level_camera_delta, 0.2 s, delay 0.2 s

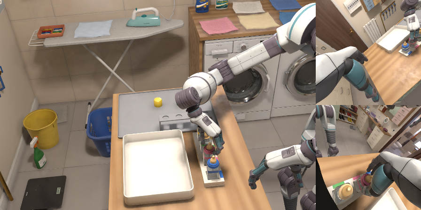R 164 1139 1187, -1 100 0, 71 1 -71, 58, tips 21 19 153, 30 97 155, 6 98 154. L 323 916 772, 0 100 -1, 99 0 -13, 119, tips 21 14 152, 30 -130 154, 6 -130 154. Base. Camera 1268, -4 60 80, 100 6 0

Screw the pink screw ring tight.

R499507498501434499487t500509500i500492500m500492500 L500501500500500500500 B500500500
